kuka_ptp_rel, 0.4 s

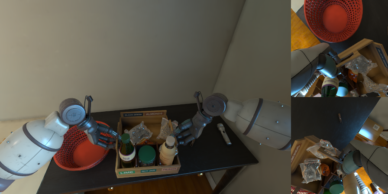R joints 79 51 -80 111 93 -72 132, 573 -65 1003, -21 85 -48, 9 -47 -88, 4, tips 21 53 151, 29 75 154, 6 78 154. L joints 25 49 -14 126 72 -94 145, 518 197 1007, 19 -86 -47, 11 -46 88, 6, tips 21 -49 152, 29 -74 153, 5 -76 153. Torso joints 546. Base. Head 8 36. Camera 146 13 1541, 80 11 -59, 14 -99 0

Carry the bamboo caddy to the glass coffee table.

R: PTP_REL {A1 0.01, A2 0.01, A3 0.00, A4 0.06, A5 -0.03, A6 0.00, A7 0.05}
R: GRIP(0.0)
L: PTP_REL {A1 -0.05, A2 0.03, A3 0.05, A4 0.04, A5 0.02, A6 0.02, A7 0.00}
L: GRIP(0.3)
SET_base({forward -8.5, left 0.0, turn_left 0.60})
